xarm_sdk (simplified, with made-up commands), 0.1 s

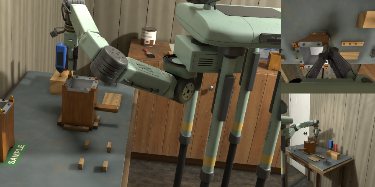R 611 -174 225, 1 0 -100, -26 -97 0, 0. Base. Camera 743 1423 816, -24 -89 -39, -97 21 10
arm.set_servo_cartesian([611.1, -173.9, 224.6, 180.0, -0.8, -15.1])
arm.set_gripper_position(0)
base.move(0.0, 0.0, 0.0)

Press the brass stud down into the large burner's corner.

arm.set_servo_cartesian([611.1, -173.9, 222.6, 179.8, 0.0, -15.1])
